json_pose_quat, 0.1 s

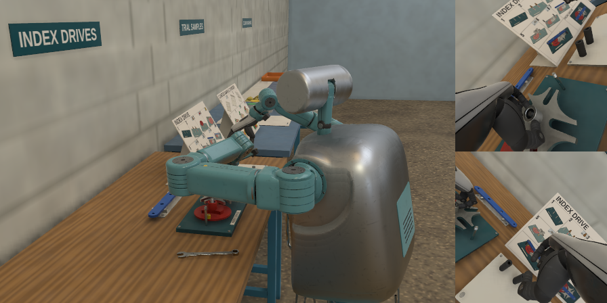R 532 -303 143, 0 0 -100, 94 34 0, 13, tips 17 27 106, 18 66 108, 6 43 74. L 483 -49 55, 0 -4 -100, -100 6 0, 13, tips 17 -27 108, 17 -65 109, 6 -45 63. Base. Camera -273 1158 632, 49 -82 -29, -86 -50 -2
{"right": {"position": [0.532, -0.303, 0.143], "rotation": [0.001, -0.574, -0.819, 0.000], "gripper": 0.013, "thumb": [0.017, 0.027, 0.106], "index": [0.018, 0.066, 0.108], "middle": [0.006, 0.043, 0.074]}, "left": {"position": [0.483, -0.049, 0.055], "rotation": [0.012, 0.684, -0.729, 0.013], "gripper": 0.013, "thumb": [0.017, -0.027, 0.108], "index": [0.017, -0.065, 0.109], "middle": [0.006, -0.045, 0.063]}, "base": [0.000, 0.000, 0.000]}

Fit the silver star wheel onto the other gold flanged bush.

{"right": {"gripper": 0.012, "thumb": [0.018, 0.027, 0.107], "index": [0.017, 0.066, 0.108], "middle": [0.006, 0.043, 0.073]}, "left": {"position": [0.482, -0.050, 0.058], "gripper": 0.000, "thumb": [0.020, -0.050, 0.094], "index": [0.022, -0.042, 0.093]}}
